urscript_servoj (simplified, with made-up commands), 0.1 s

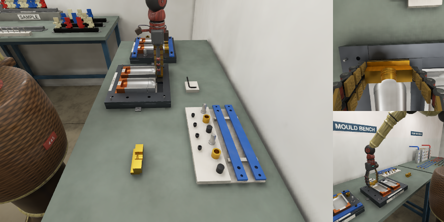R joints -41 33 30 75 0 41 35, 521 434 75, 0 0 -100, 12 -99 0, 83. Torso joints 319. Camera 629 -334 481, -7 74 -67, 100 9 -1
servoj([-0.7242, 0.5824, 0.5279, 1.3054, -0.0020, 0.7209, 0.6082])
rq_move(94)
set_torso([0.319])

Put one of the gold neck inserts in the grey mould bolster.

servoj([-0.7238, 0.5809, 0.5316, 1.3092, -0.0022, 0.7128, 0.6077])
rq_move(112)
